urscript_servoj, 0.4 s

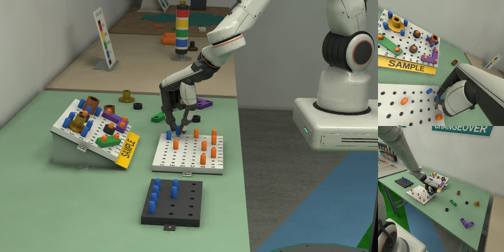R joints -27 13 125 -70 46 98, 553 125 51, -1 -1 -100, 80 -60 0, 1, tips 22 50 176, 23 80 178, 9 64 89, -14 61 80, -31 60 72. Torso joints 470. Camera 595 1799 591, -4 -95 -31, -100 3 3
servoj([-0.4674, 0.2327, 2.1859, -1.2240, 0.8045, 1.7027])
rq_move(253)
set_thumb([0.022, 0.050, 0.176])
set_index([0.023, 0.080, 0.178])
set_middle([0.009, 0.064, 0.089])
set_ring([-0.014, 0.061, 0.080])
set_little([-0.031, 0.060, 0.072])
set_torso([0.470])

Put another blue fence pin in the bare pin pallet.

servoj([-0.4686, 0.2398, 2.1878, -1.2314, 0.7996, 1.7168])
rq_move(255)
set_thumb([0.023, 0.057, 0.174])
set_index([0.024, 0.073, 0.176])
set_little([-0.031, 0.059, 0.072])
